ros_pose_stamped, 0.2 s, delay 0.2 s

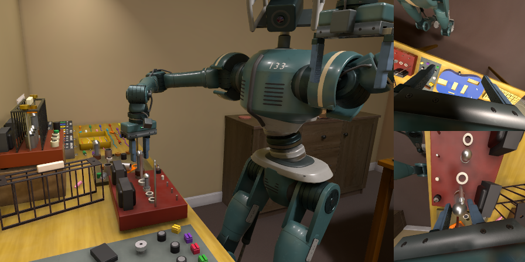R 427 -230 114, 0 0 -100, 99 17 0, 38. L 252 332 409, 0 0 -100, 0 100 0, 110. Base. Camera 767 612 437, -54 -80 -25, -83 56 2
right_pose: {position: {x: 0.4273, y: -0.2305, z: 0.1144}, orientation: {x: 0.645, y: 0.764, z: 0.001, w: 0.001}}
right_gripper: {position: 0.0376}
left_pose: {position: {x: 0.2523, y: 0.3318, z: 0.4087}, orientation: {x: -0.001, y: 1.000, z: 0.000, w: 0.001}}
left_gripper: {position: 0.1100}
base: {forward: 0.0000, left: 0.0000, turn_left: 0.000}

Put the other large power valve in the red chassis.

right_pose: {position: {x: 0.4278, y: -0.2310, z: 0.1216}, orientation: {x: 0.645, y: 0.764, z: 0.000, w: 0.001}}
right_gripper: {position: 0.0416}
left_pose: {position: {x: 0.2522, y: 0.3319, z: 0.4084}, orientation: {x: -0.001, y: 1.000, z: 0.000, w: 0.001}}
